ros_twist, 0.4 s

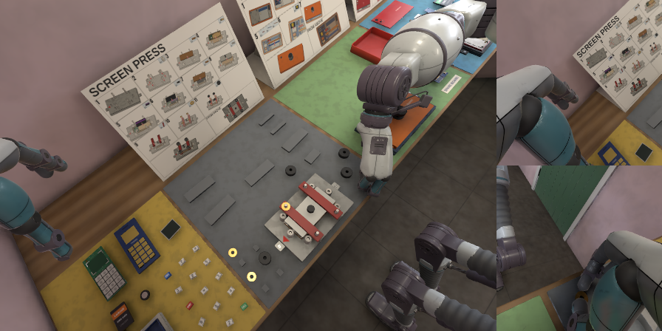R 435 60 -1, 0 0 -100, -60 80 0, 5, tips 24 39 133, 27 74 135, 9 54 86. L 703 582 326, 0 0 -100, -95 30 0, 119, tips 21 14 152, 30 -130 154, 6 -130 154. Camera 395 442 648, 41 -26 -88, -68 -72 -10

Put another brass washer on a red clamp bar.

right_twist: {linear: {x: -0.002, y: 0.015, z: 0.072}, angular: {x: 0.00, y: 0.00, z: -0.13}}
right_gripper: {position: 0.000}
right_thumb: {thumb_x: 0.000, thumb_y: 0.000, thumb_z: 0.000}
right_index: {index_x: 0.000, index_y: 0.000, index_z: 0.000}
right_middle: {middle_x: 0.000, middle_y: 0.002, middle_z: -0.007}
left_twist: {linear: {x: 0.000, y: 0.000, z: 0.000}, angular: {x: 0.00, y: 0.00, z: 0.00}}
left_gripper: {position: 0.119}
left_thumb: {thumb_x: 0.000, thumb_y: 0.000, thumb_z: 0.000}
left_index: {index_x: 0.000, index_y: 0.000, index_z: 0.000}
left_middle: {middle_x: 0.000, middle_y: 0.000, middle_z: 0.000}
